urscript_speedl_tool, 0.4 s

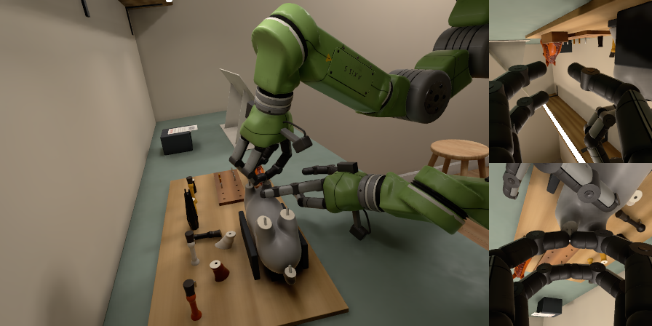R -1 239 508, -23 93 28, -77 0 -64, 0, tips 19 -7 130, 18 7 130, -18 5 129, -18 -5 129. L 79 280 526, -63 22 74, -77 -7 -64, 21, tips 18 4 145, 18 -33 147, -18 -33 146, -18 107 125. Base. Camera 359, -5 38 92, 99 12 0

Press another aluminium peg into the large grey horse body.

speedl(in_tool([0.005, -0.002, 0.017, -0.01, 0.00, 0.00]), a=5) # right
rq_move(255) # right
set_thumb([0.000, 0.000, 0.000]) # right
set_index([0.000, 0.000, 0.000]) # right
set_middle([0.000, 0.000, 0.000]) # right
set_ring([0.000, 0.000, 0.000]) # right
speedl(in_tool([0.000, -0.001, -0.001, 0.00, 0.00, 0.00]), a=5) # left
rq_move(211) # left
set_thumb([0.000, 0.000, 0.000]) # left
set_index([0.000, 0.000, 0.000]) # left
set_middle([0.000, 0.000, 0.000]) # left
set_ring([0.000, 0.000, 0.000]) # left
set_base([0.000, 0.000, 0.000])
